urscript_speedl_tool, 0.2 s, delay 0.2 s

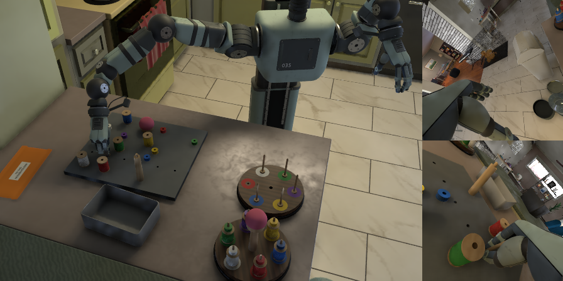R -331 878 951, 5 100 -5, 1 -5 -100, 0, tips 13 30 105, 14 45 106, 5 37 63, -8 34 56. L 512 629 990, 0 100 0, -38 0 92, 81, tips 13 10 103, 18 -89 104, 3 -89 105, -11 -90 102. Base. Camera 910, 0 66 75, 100 0 0

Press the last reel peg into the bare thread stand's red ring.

speedl(in_tool([0.004, 0.004, -0.052, 0.00, 0.00, 0.00]), a=5) # right
rq_move(255) # right
set_thumb([0.000, 0.000, 0.000]) # right
set_index([0.000, 0.000, 0.000]) # right
set_middle([0.002, 0.000, -0.007]) # right
set_ring([0.000, 0.000, -0.006]) # right
speedl(in_tool([0.000, 0.000, 0.000, 0.00, 0.00, 0.00]), a=5) # left
rq_move(0) # left
set_thumb([0.000, 0.000, 0.000]) # left
set_index([0.000, 0.000, 0.000]) # left
set_middle([0.000, 0.000, 0.000]) # left
set_ring([0.000, 0.000, 0.000]) # left
set_base([0.000, 0.000, 0.00])
